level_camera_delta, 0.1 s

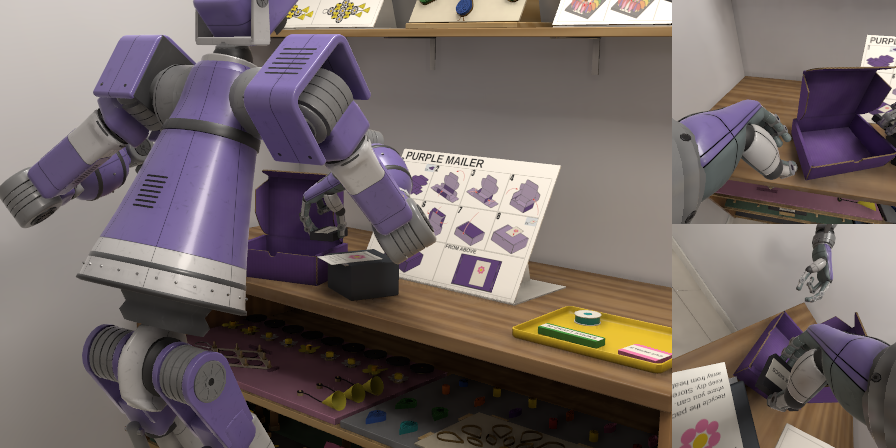R -24 409 1990, 12 97 21, -89 1 45, 49, tips 15 10 124, 23 74 125, 6 75 126, -10 43 56. L -283 391 2082, 54 82 -21, -36 0 -93, 31, tips 15 -24 125, 24 -70 126, 6 -70 125, -10 -40 66. Base. Camera 524, 0 19 98, 100 0 0

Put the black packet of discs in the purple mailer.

R452509526501500501485t501518498i499490499m500491498r500499501 L500500500500500500500t500500500i500499500r500500500 B500500500
